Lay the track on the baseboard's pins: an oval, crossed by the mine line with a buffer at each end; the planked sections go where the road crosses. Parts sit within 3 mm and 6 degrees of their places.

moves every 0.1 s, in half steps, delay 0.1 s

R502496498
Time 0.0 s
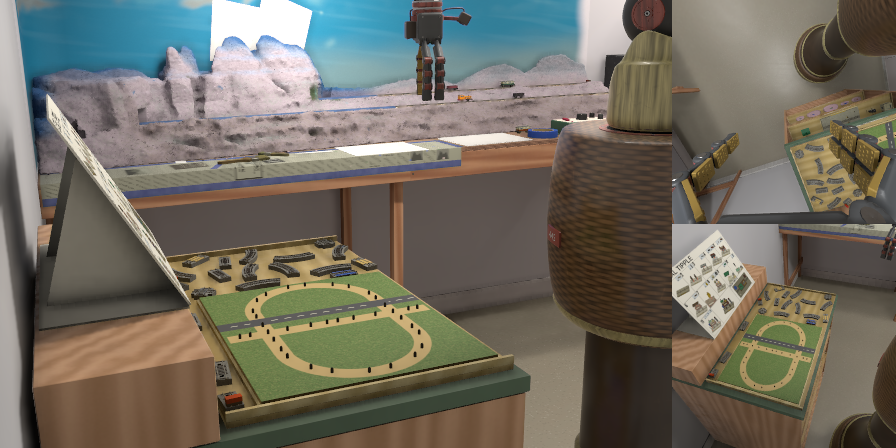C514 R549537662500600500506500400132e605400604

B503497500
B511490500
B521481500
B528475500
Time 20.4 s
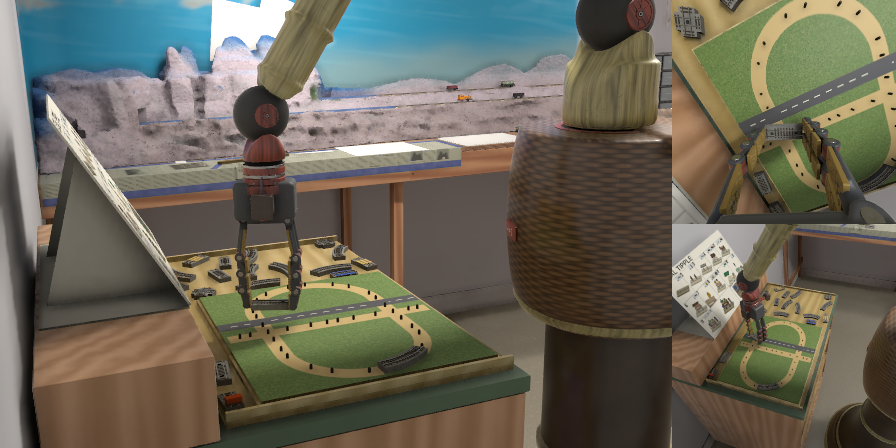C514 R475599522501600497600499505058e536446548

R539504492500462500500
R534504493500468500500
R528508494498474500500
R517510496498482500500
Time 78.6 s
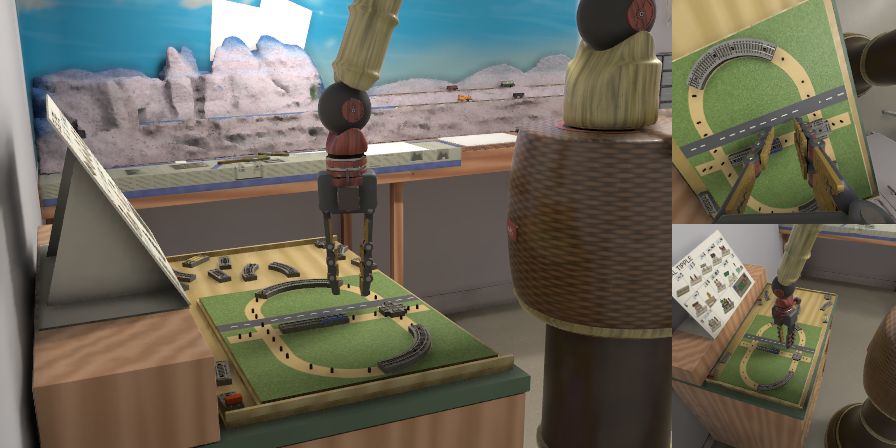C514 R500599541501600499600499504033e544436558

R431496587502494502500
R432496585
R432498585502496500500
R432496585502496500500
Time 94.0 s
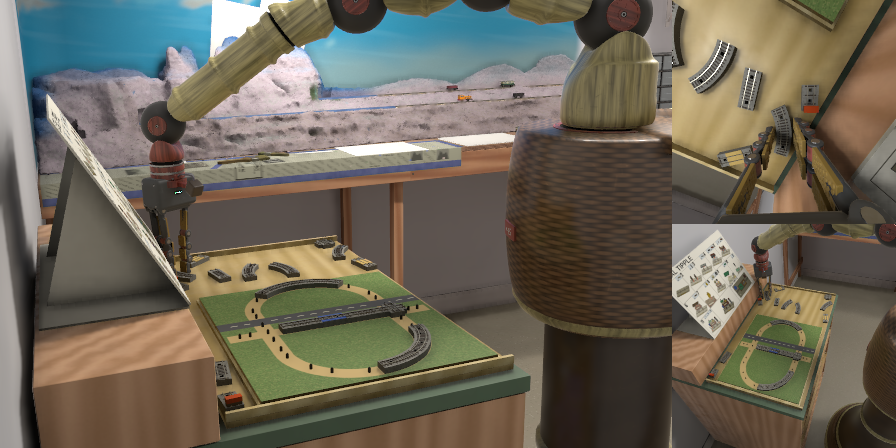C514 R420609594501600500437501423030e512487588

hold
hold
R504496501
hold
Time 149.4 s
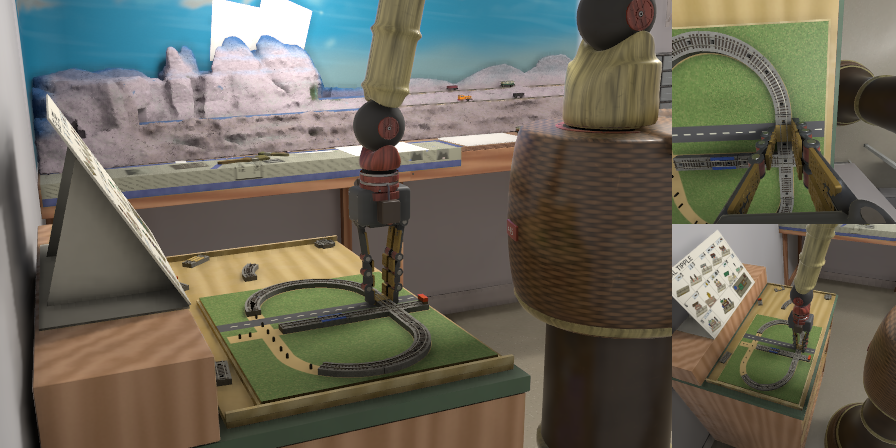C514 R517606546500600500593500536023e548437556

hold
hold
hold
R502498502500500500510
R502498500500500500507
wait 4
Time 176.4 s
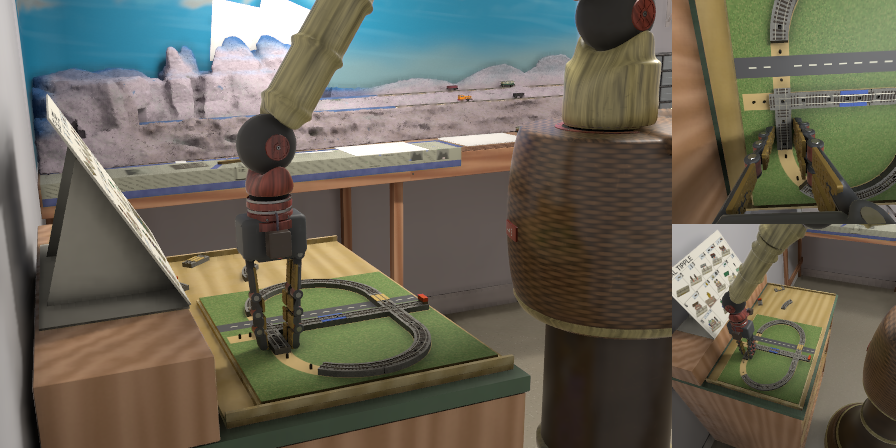C514 R477606504501600500593499536030e537455536

R489462522500508502500
R474460543500518500488
R459470567498528500500
R445482582498532500500
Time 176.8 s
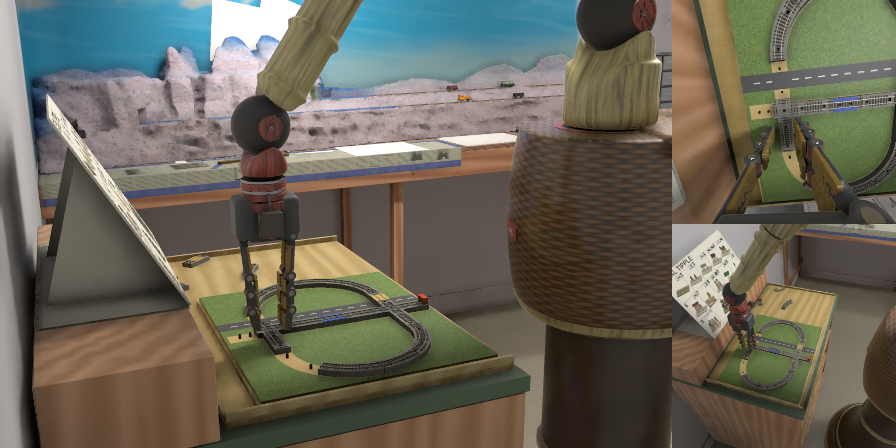C514 R471599511500600500597500525030e536451542

R441494591500534500500
R440496593500536502500
R443496592500536502500
R443494592500536502500
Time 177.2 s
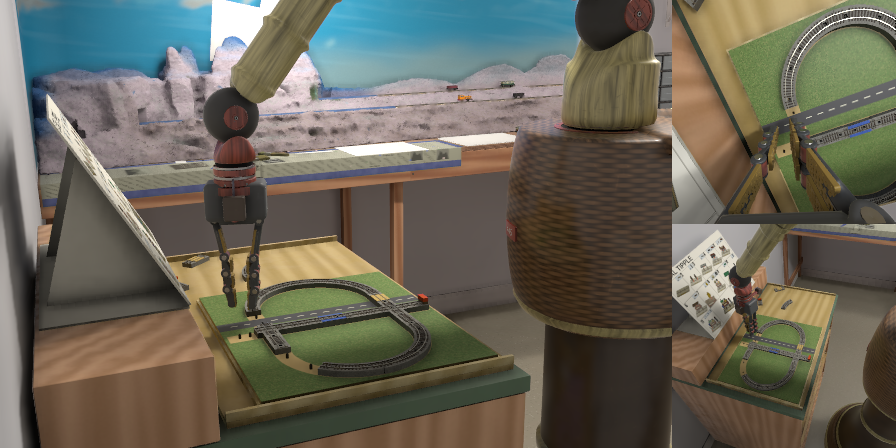C514 R458599530500600499600500499018e529453553

R441494591500536502500
R441496591500536502500
R441496589500536502500
R441496589502536502500
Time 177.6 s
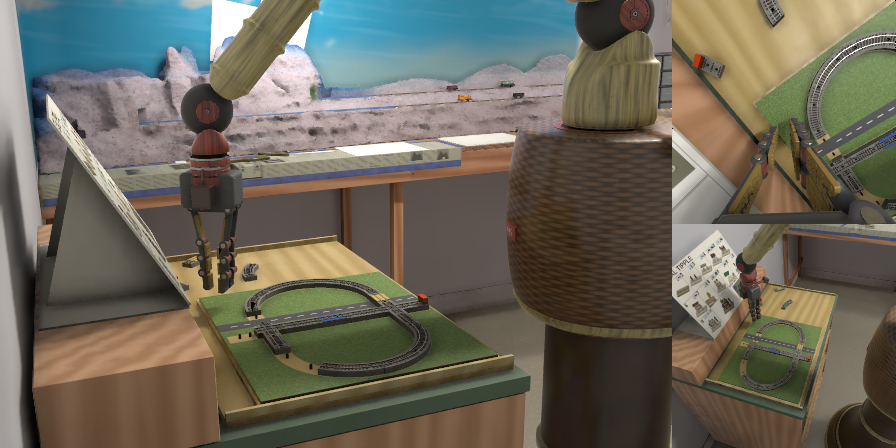C514 R445599549499600498596500473018e524458564

R439496589502536502500
R439496591500534502500
R441498591500534502500
R442502587500534502500
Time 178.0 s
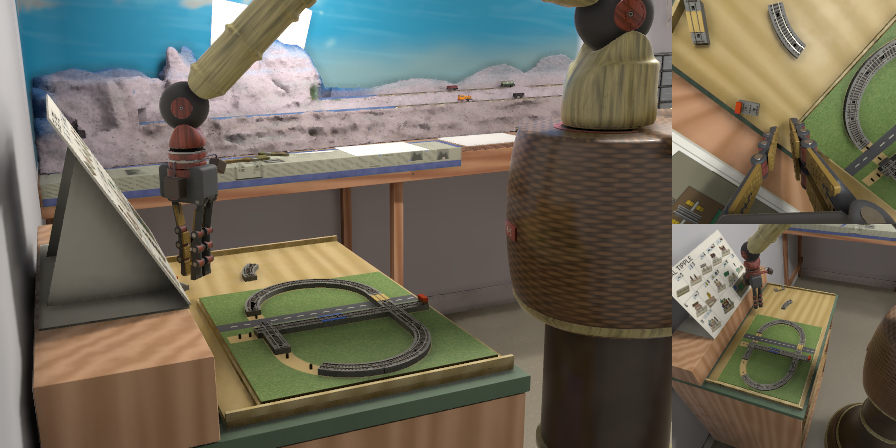C514 R432599568498600498586501449018e518465575

R445508574502530502500
R453516555502524502500
R470518532502516502500
R489518514
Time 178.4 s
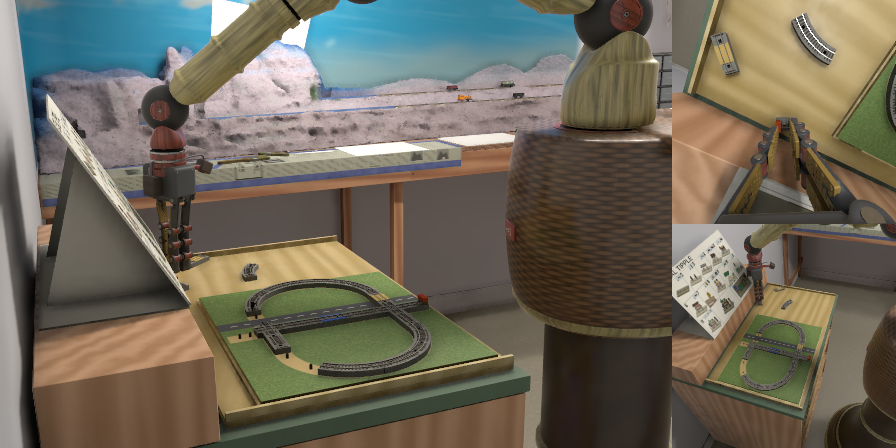C514 R422603580498600499576501435018e514476581

R499508504502502502500
hold
hold
hold
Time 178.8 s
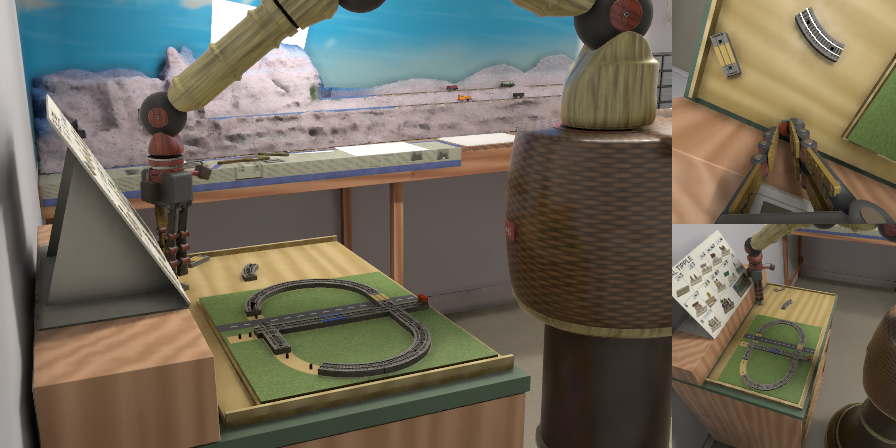C514 R422604580497600499575502434018e514478581

hold
hold
R502496498
hold
hold
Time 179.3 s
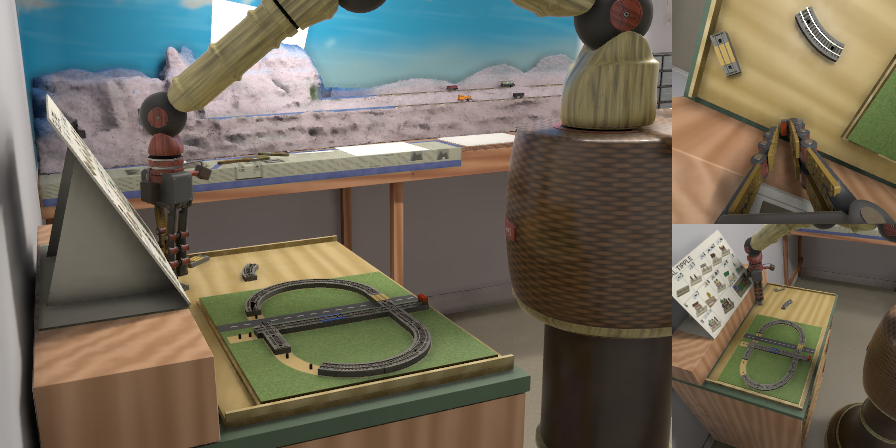C514 R421604580497600500575502434018e514478581

hold
hold
R503502503
R503506503
R504508501
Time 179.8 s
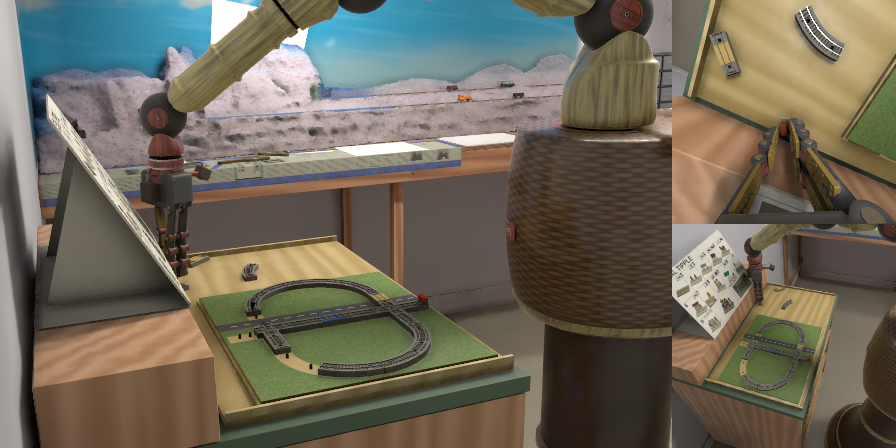C514 R422605580497600500575502434018e514478581

R502506500498500500482
R502504500
hold
R504498501
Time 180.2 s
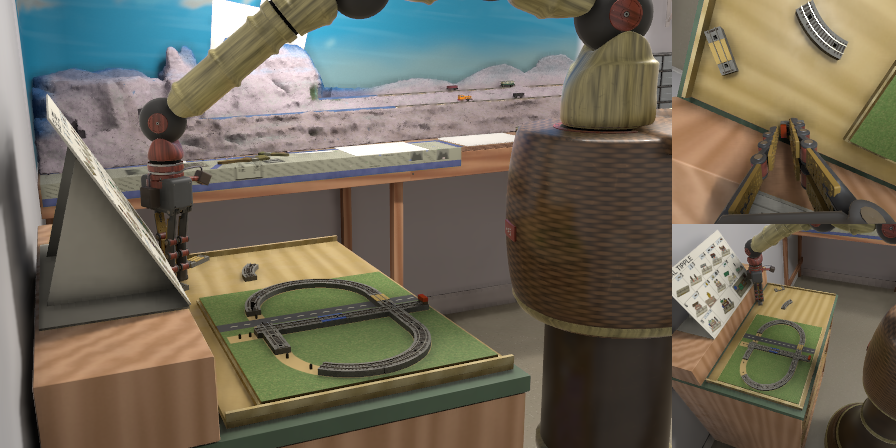C514 R421607580497600499575501434018e513480581

hold
hold
hold
hold
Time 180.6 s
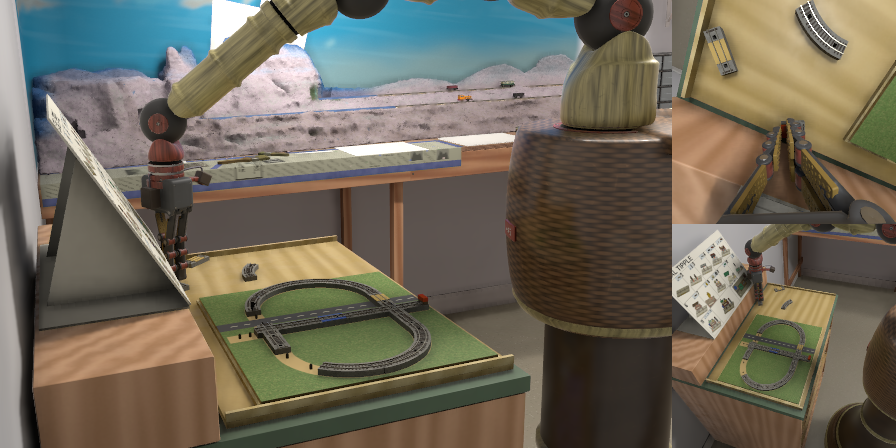C514 R421607580497600499575501434007e513480581

hold
R504484501
R506472499
R516454485500490502500
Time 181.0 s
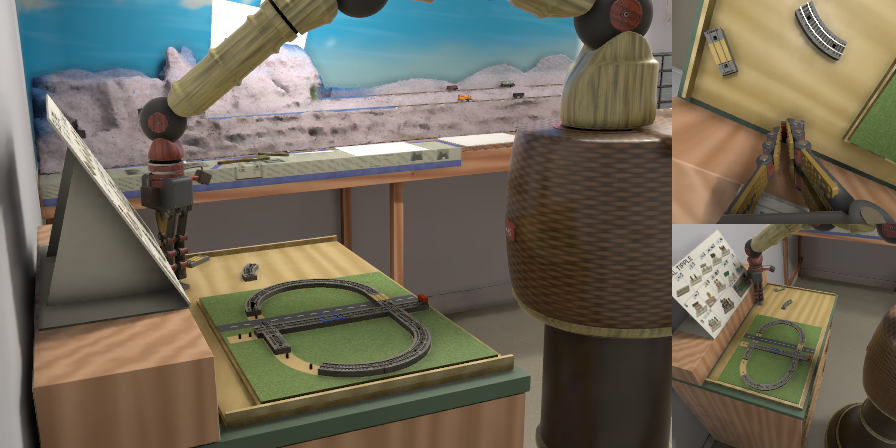C514 R422605580497600499575501434007e514478581

R528446465500480500500
R540452439502470500500
R546470420500464498500
R551486411500460498500
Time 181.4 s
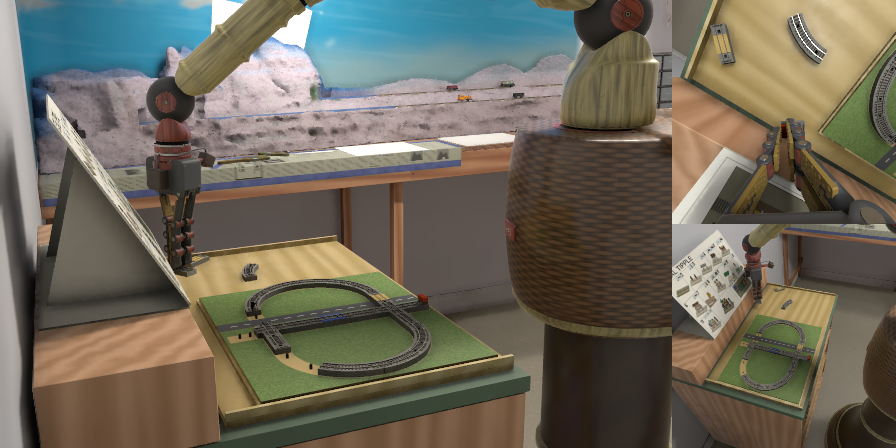C514 R429596568497600499587502450007e518466575

R549494410500460500500
R551498411498460500500
R551496411498460500500
R550494413498460500500
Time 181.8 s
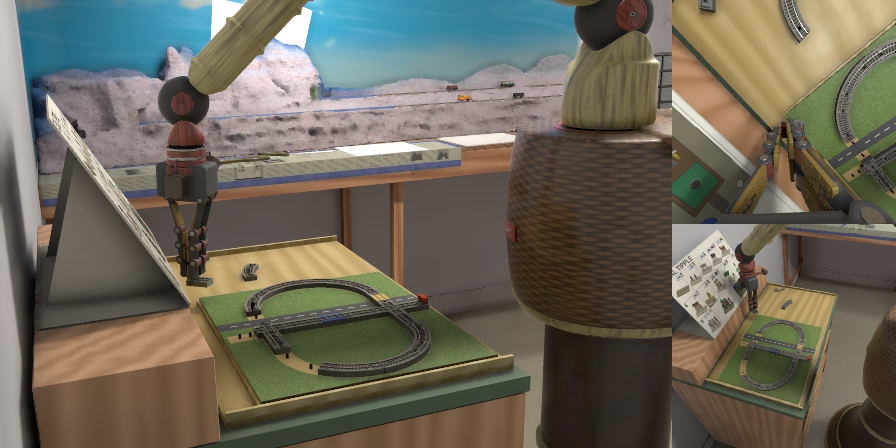C514 R439596549497600498597502477007e522459565

R551496411500460500500
R551496411498460498500
R551496411498460498500
R550498413498462500500
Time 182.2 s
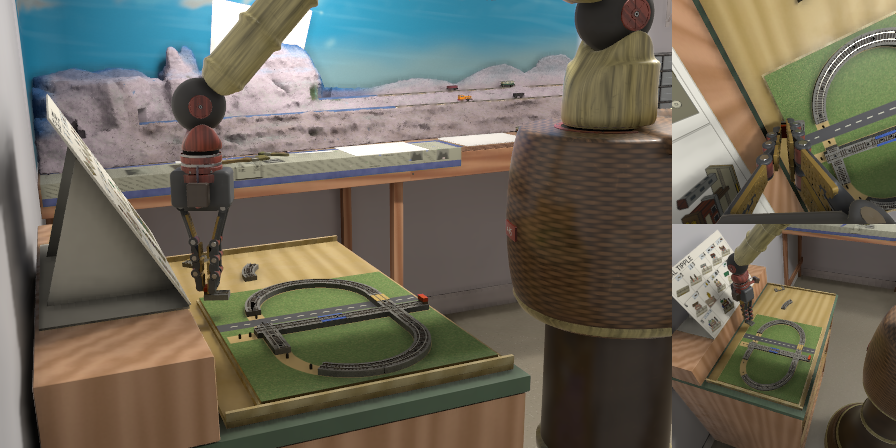C514 R449596530499600497600501507007e527456554

R548500412498462500500
R544502422500464500500
R539510435500470500500
R525516461498480500500
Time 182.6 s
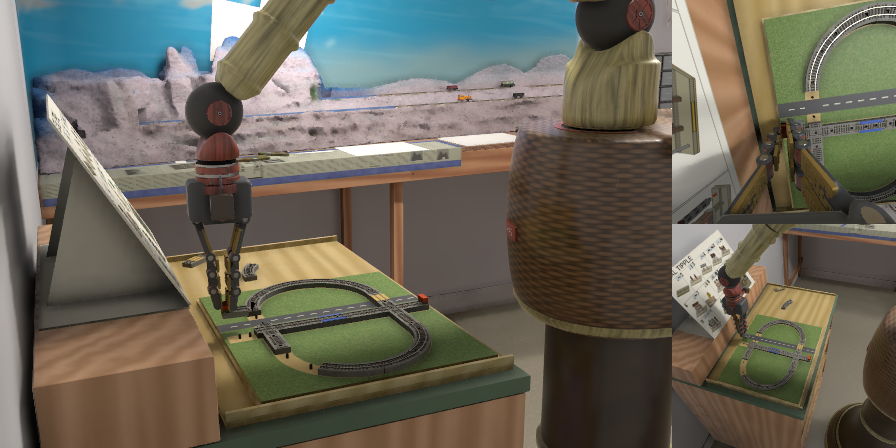C514 R458597513499600498595502532007e531456544

R512516482498490500500
R505508497
hold
hold
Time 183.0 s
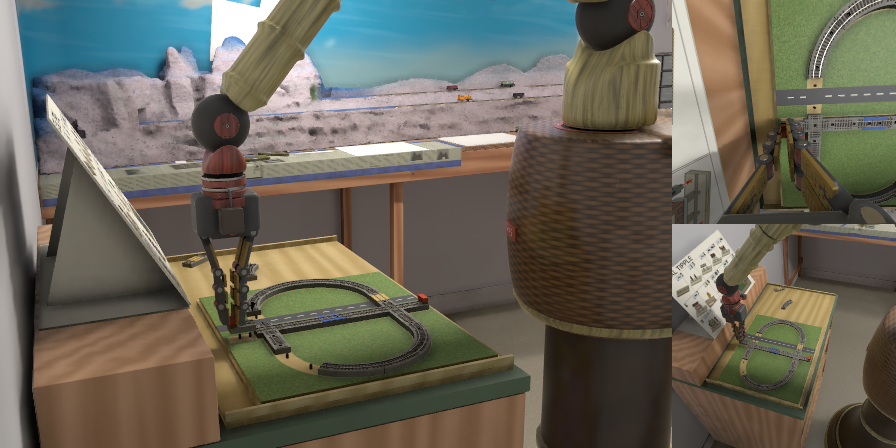C514 R459600510500600497593502536007e531457543

hold
hold
hold
hold
hold
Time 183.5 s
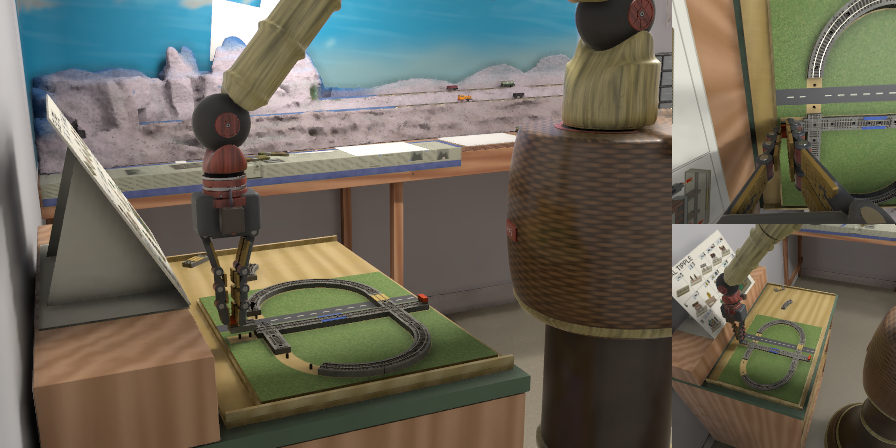C514 R459600510500600497593502536007e531457543

R502496502
R502498502
R502502502
R502506502
R502508502
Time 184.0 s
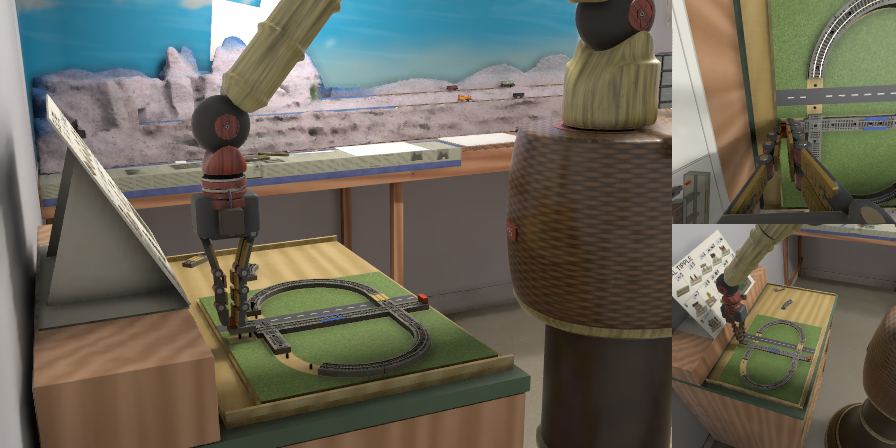C514 R459601510500600497593502536007e530458543

R503508503
R503508503
R504506501
hold
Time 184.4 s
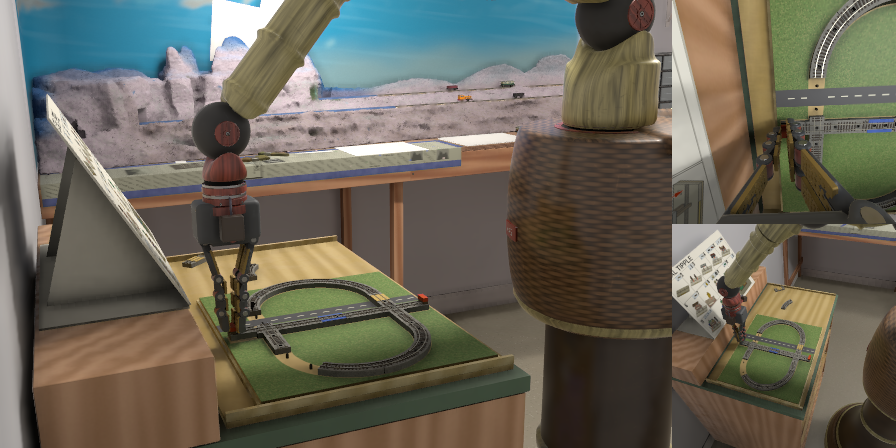C514 R459604510500600497593502536007e530460543

hold
R502494502
hold
hold
R502496502500500500510
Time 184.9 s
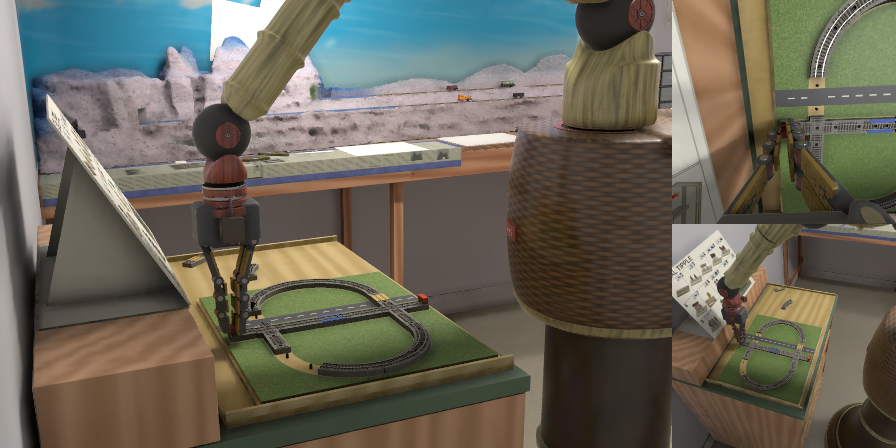C514 R459603510500600497593502536007e530460543

R502496502500500500508
hold
hold
R503496503
hold
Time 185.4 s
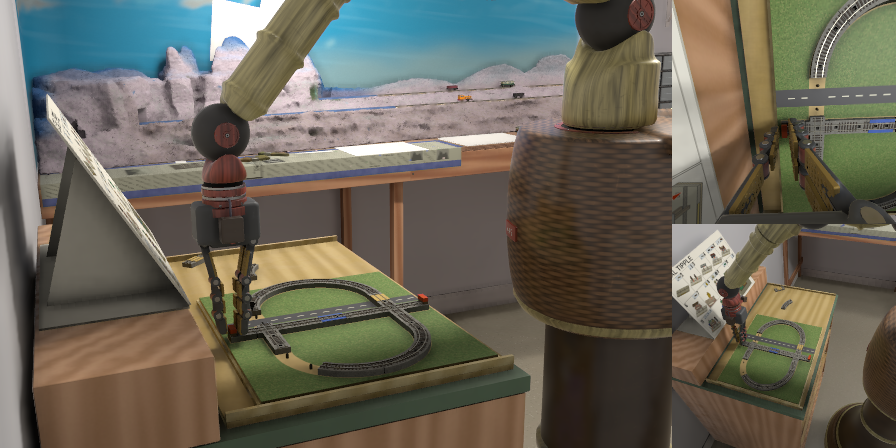C514 R459603510500600497593501536017e530460543

hold
hold
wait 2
R502486502
R501474506
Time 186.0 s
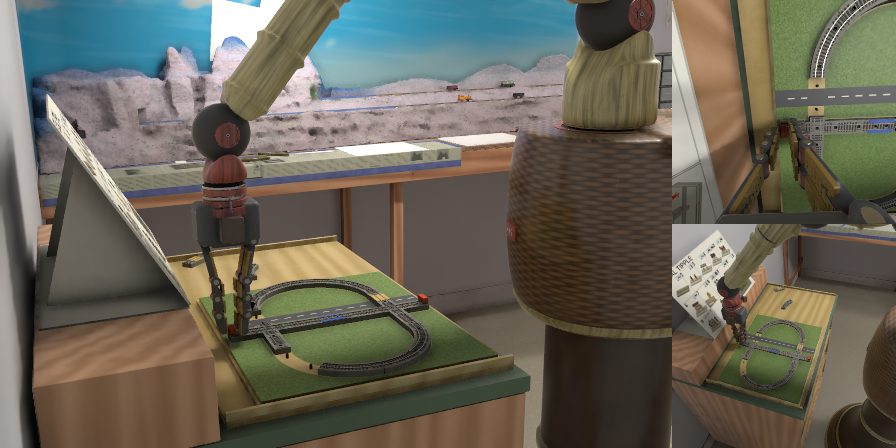C514 R459603510500600497593501536015e530460543

R493470531500506500500
R484478562500514500516
R474486590500520500500
R468492606500524500500
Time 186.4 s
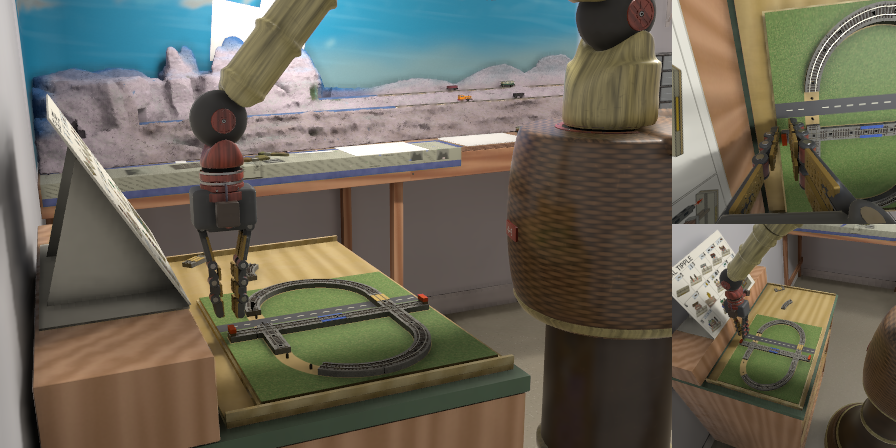C514 R457599518499600497596502530015e530457546

R469496612500524500500
R469496610502524500500
R470496608502524500500
R468496608502524500500
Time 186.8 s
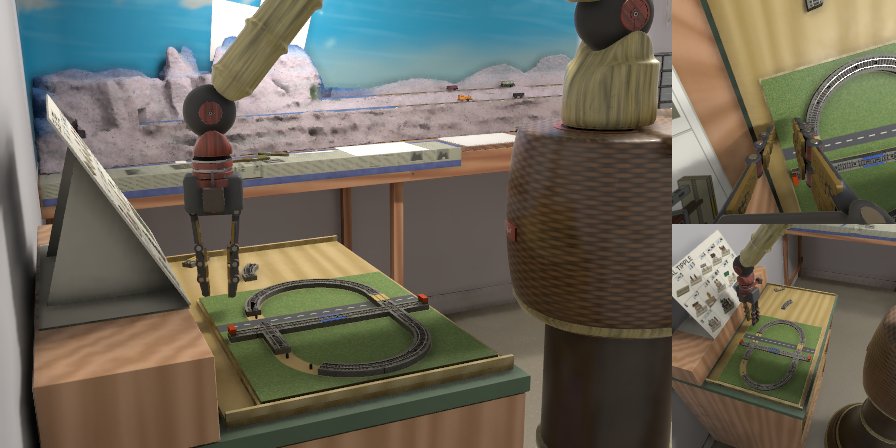C514 R449599541499600497599501512031e526456559

R467496610502526500500
R467496612502526500500
R467496610502524498500
R469496610502524498500
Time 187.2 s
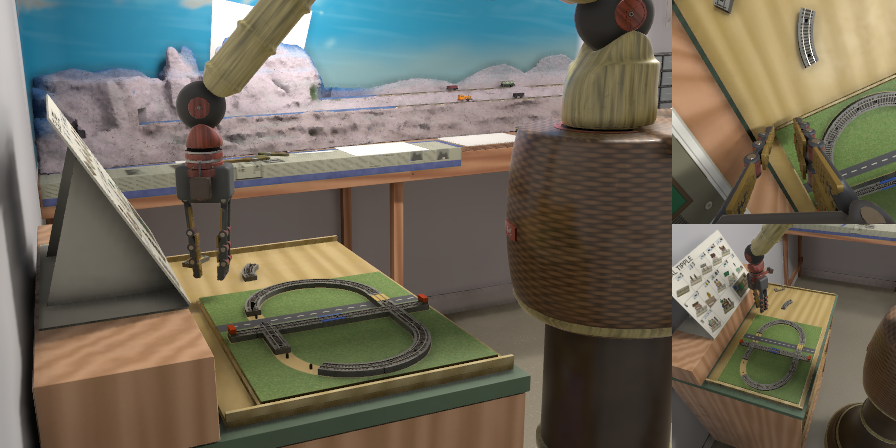C514 R441599567500600498600500492031e522459574

R468496608502524500500
R469496610502524500500
R469496610502524500500
R469496610502524500500
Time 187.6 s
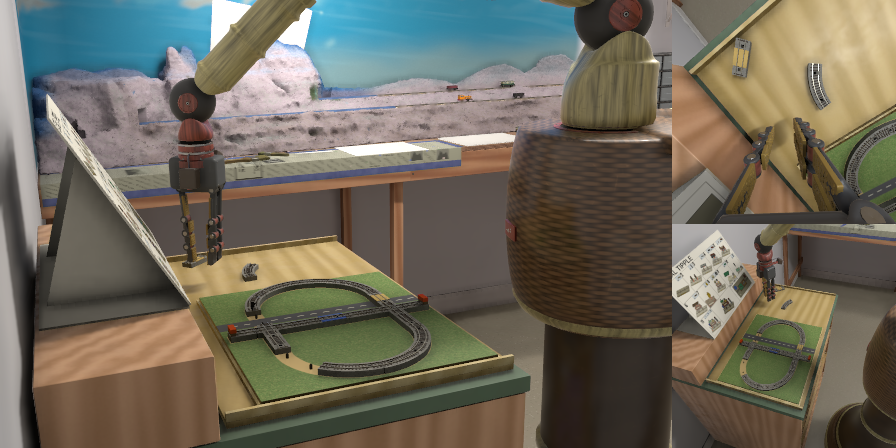C514 R435599587500600499597500477031e519463583

R468500608502524500500
R468504606502524500500
R474516590502522500500
R480526571502518500500
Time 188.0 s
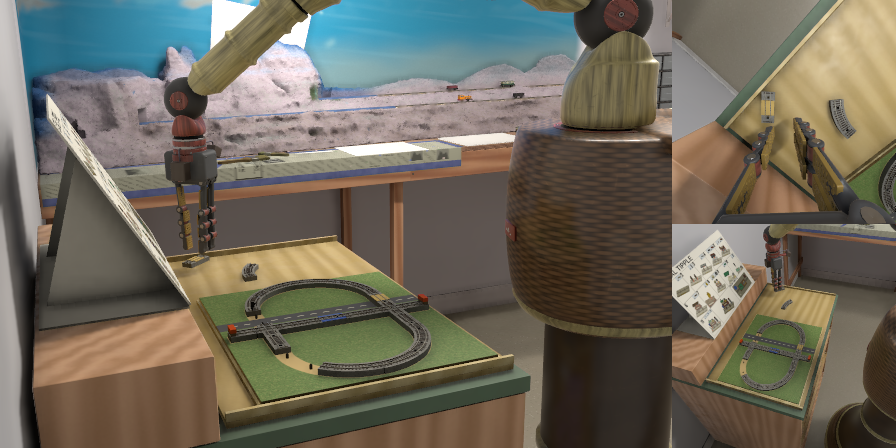C514 R428600609500600500592499460031e516471595

R491530541502512500500
R499524514
R502510500
hold
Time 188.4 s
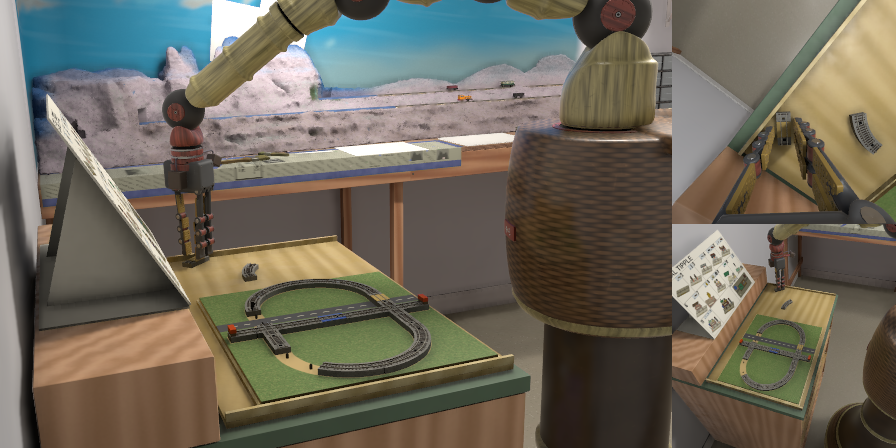C514 R426606617501600500589499454031e515480601

hold
hold
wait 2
R503496497
R503496495
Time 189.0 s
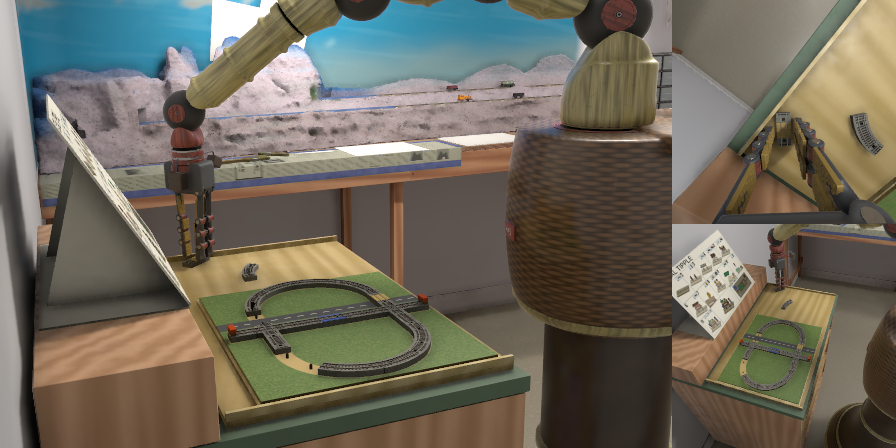C514 R426606617500600500589500454031e515481601

hold
hold
hold
R502498498
R502504498
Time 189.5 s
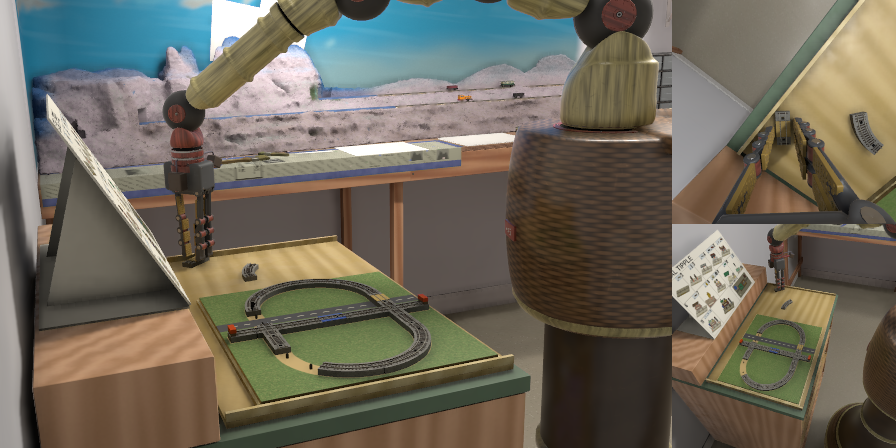C514 R426606616500600500589500454031e515481601

R502508498
R502508498
R502506498500500502484
R504504499
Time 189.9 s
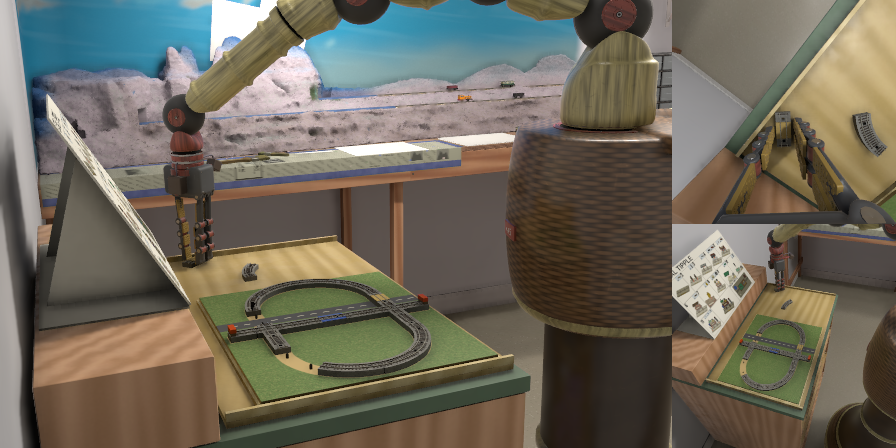C514 R425608616500600500589500454031e514483601

R504502499
hold
hold
hold
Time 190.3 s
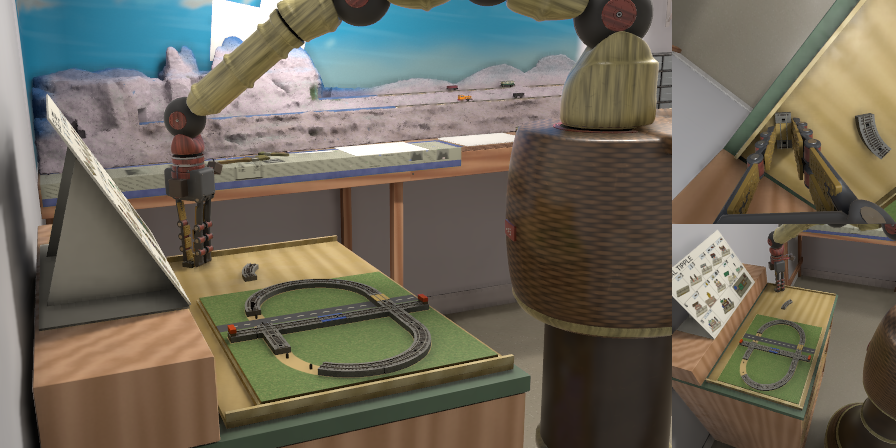C514 R425610616500600500589500454024e514483601

R504484499
R505472495
R513452480500494500500
R523444460500488498500
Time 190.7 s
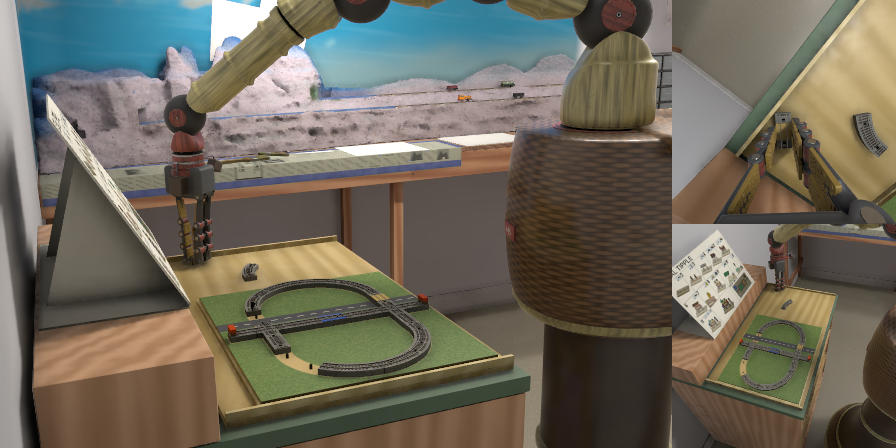C514 R426606616500600500589500454023e515478600

R536452430500480498500
R544472405500474500500
R550488394500472500500
R550494394500472498500
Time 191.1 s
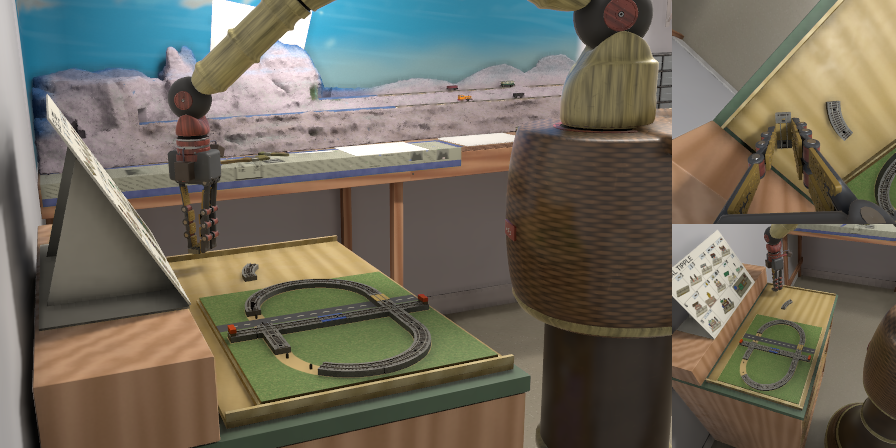C514 R433599600499600500595501468023e519464590

R552496397498472498500
R549498398498472500500
R551496399498474500500
R552496397500474500500
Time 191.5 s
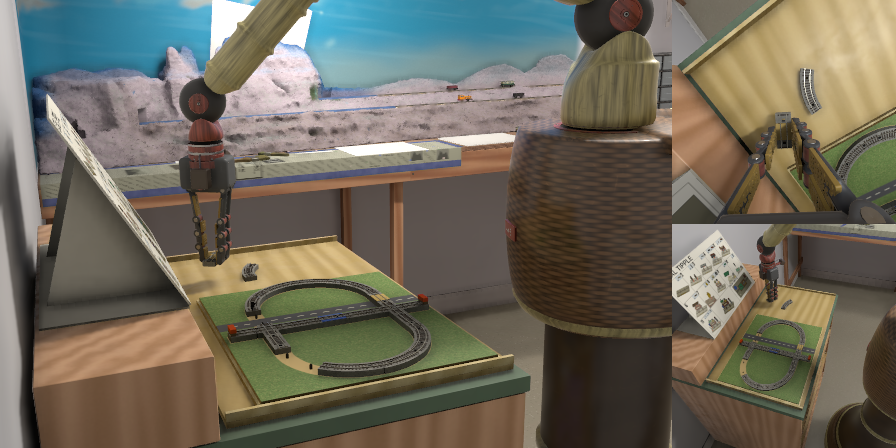C514 R443599579500600500599500488023e523457578

R552496397500472500500
R552498397498472498500
R549496398498472498500
R549496400498472500500
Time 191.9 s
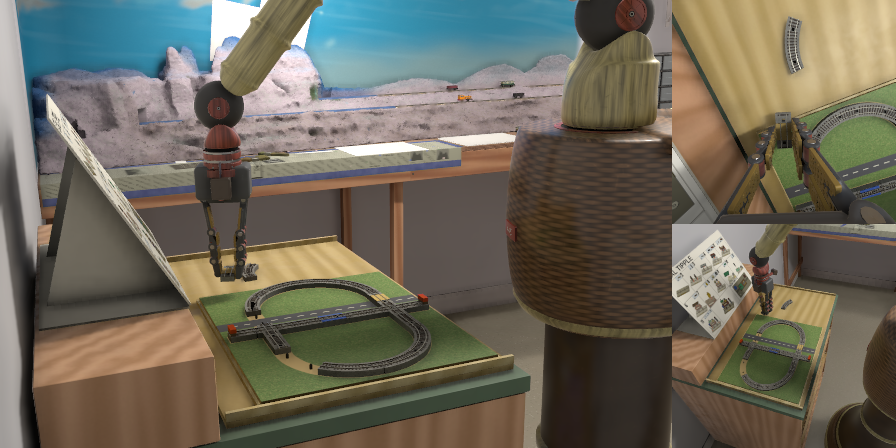C514 R453599556500600501600500508023e527452566

R551496401498472500500
R551498401498474500500
R544504411498476500500
R539512427498480500500
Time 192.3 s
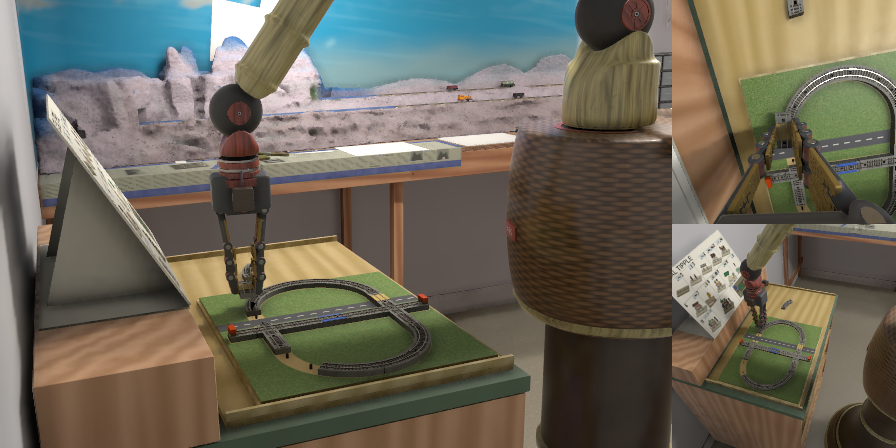C514 R463599535499600501596500527023e532450554

R525516454498486500500
R511516480
R505508497498498500500
hold
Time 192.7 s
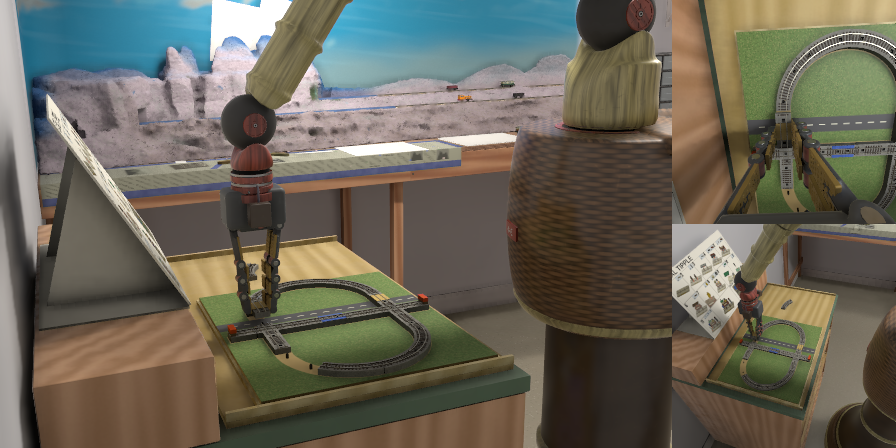C514 R468603526500600500593500536023e532452550

R502494502
hold
hold
hold
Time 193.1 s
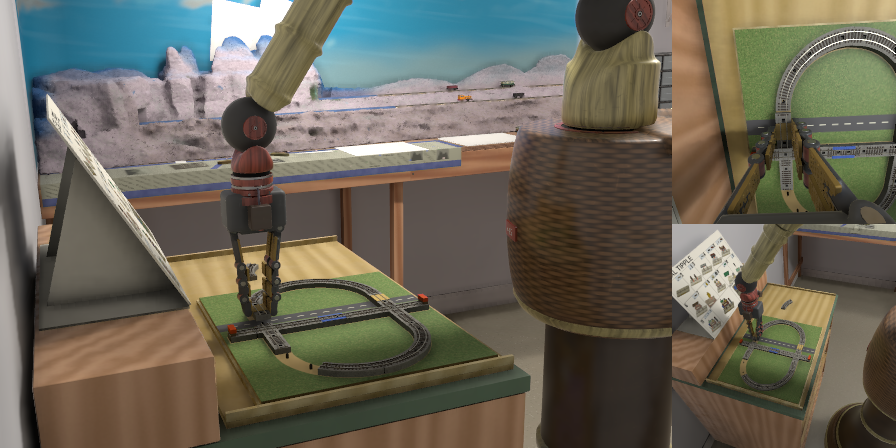C514 R468603526500600500593500536023e532452550

R501496504
hold
R501496504
hold
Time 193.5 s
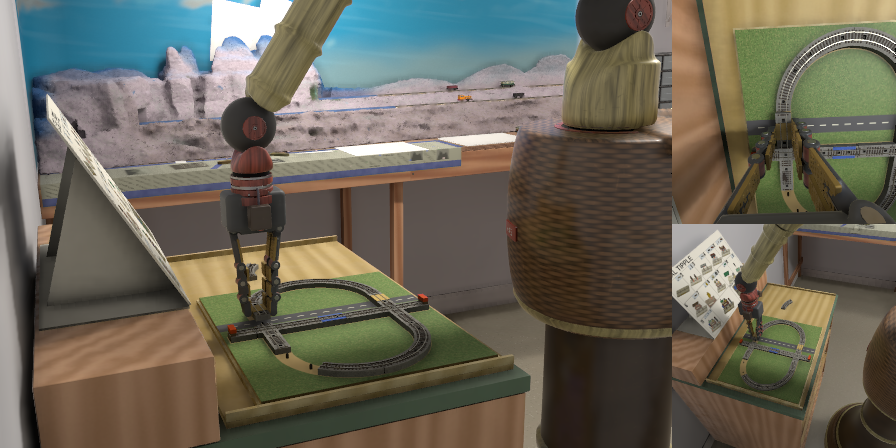C514 R467603527500600500593500536023e532452550

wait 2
R504498501
R504500501
R504502501
R502506500
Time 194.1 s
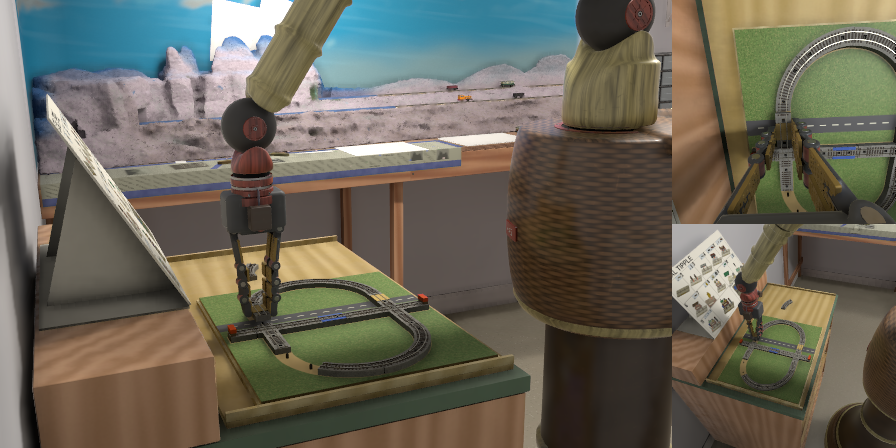C514 R468603527500600500593500536023e532452550

R502508500
R503508503
R503508503
hold
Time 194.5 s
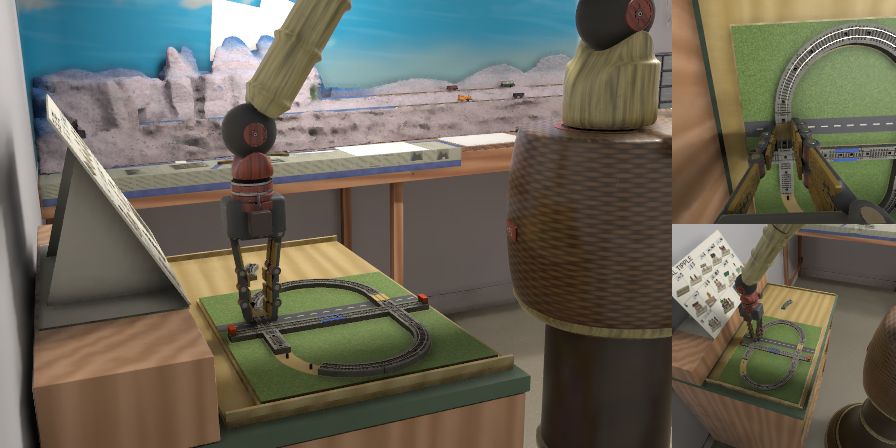C514 R468605526500600500593500536023e531454549

hold
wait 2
R502496502500500500510
R502496502500500500507
hold
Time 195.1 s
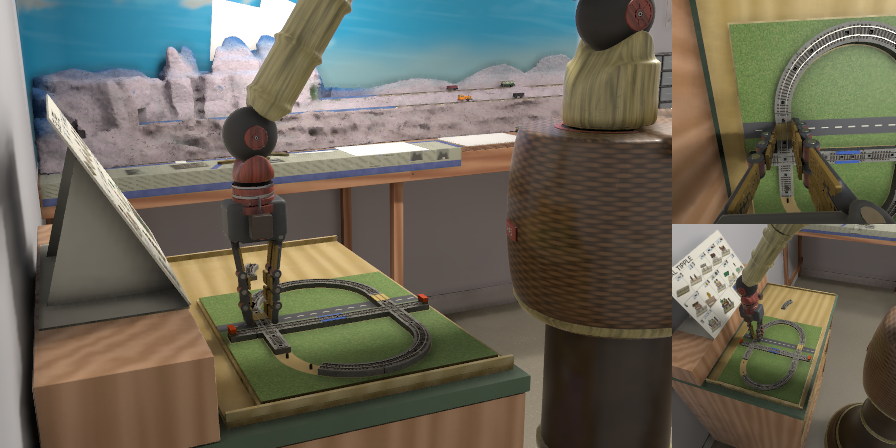C514 R468606527500600500593500536023e531455549

hold
hold
hold
hold
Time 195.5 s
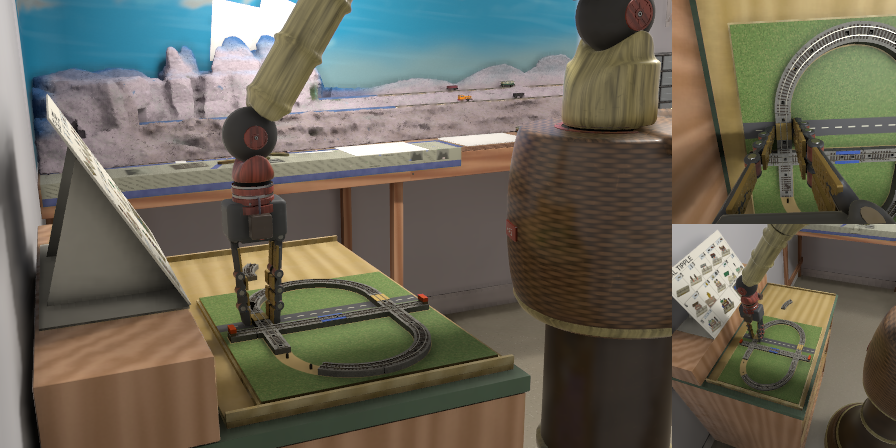C514 R468606527500600500593500536030e531455549

hold
R502486500
R501476504
R496464526500502502500
R494462554500506500505
R488468581500510500500
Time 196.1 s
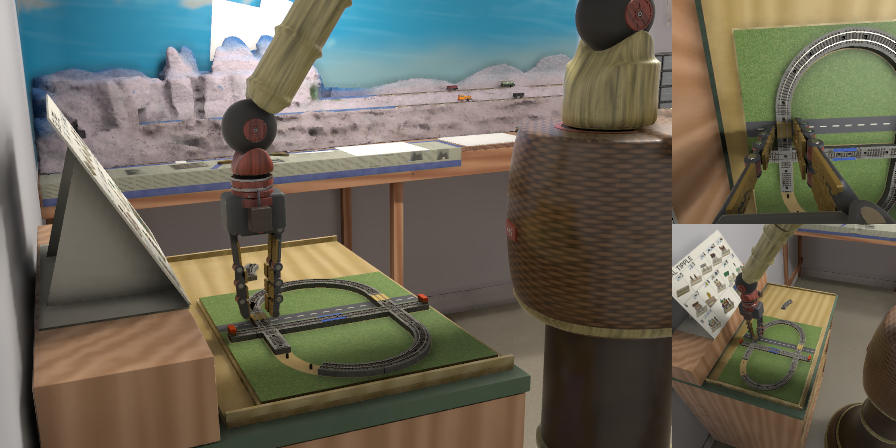C514 R467602529499600500594501535030e532450553

R484482601500512500500
R484492609500514500500
R484496611500514498500
R482496609500514500500
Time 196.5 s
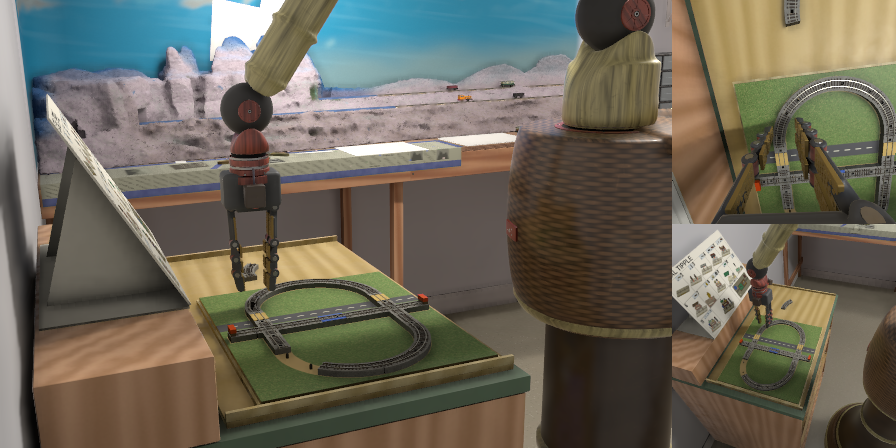C514 R464599550500600499597501526035e530448565

R482496609502512500500
R484496609502512500500
R484498609502512500500
R484500609502514500500
